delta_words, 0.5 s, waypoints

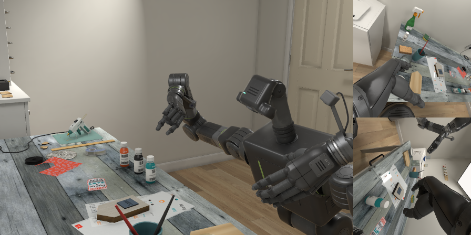R -42 344 1284, -59 72 -37, 51 -2 -86, 37, tips 15 11 125, 15 83 126, 6 44 74, -10 40 66, -21 39 59. L 217 306 778, -43 47 77, 68 -39 62, 96, tips 15 12 123, 21 -106 124, 4 -106 125, -13 -107 122, -28 -104 102. Camera 1304, 0 23 97, 100 -1 0

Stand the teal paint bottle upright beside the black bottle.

done
